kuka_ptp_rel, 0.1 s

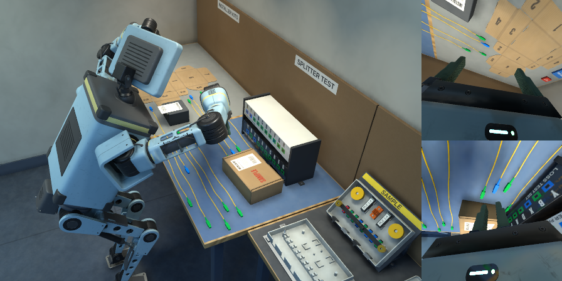R joints 145 18 -104 93 -87 95 -52, 557 -109 116, 20 -30 -93, 83 55 0, 19. L joints 150 75 -75 114 -86 111 -126, 446 423 275, 37 11 -92, -29 96 0, 110. Torso joints 296. Base. Camera -71 -1368 1149, 32 73 -61, 92 -40 0

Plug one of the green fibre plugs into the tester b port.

R: PTP_REL {A1 -0.22, A2 -0.37, A3 -0.24, A4 -0.52, A5 -0.22, A6 -0.01, A7 0.32}
